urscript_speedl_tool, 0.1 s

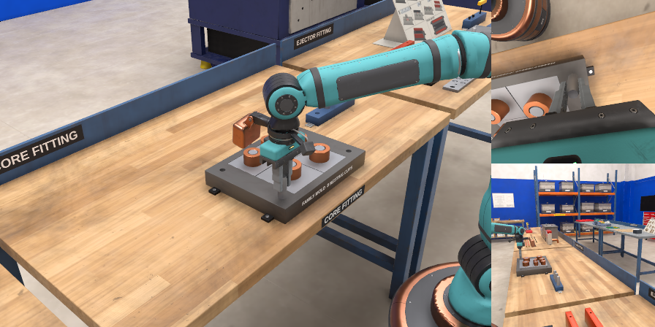R 71 672 1025, 0 100 0, -66 0 -75, 21. Camera 1619, -1 51 86, 100 2 0

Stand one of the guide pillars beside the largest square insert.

speedl(in_tool([0.000, 0.000, 0.006, 0.00, 0.00, 0.00]), a=5)
rq_move(254)
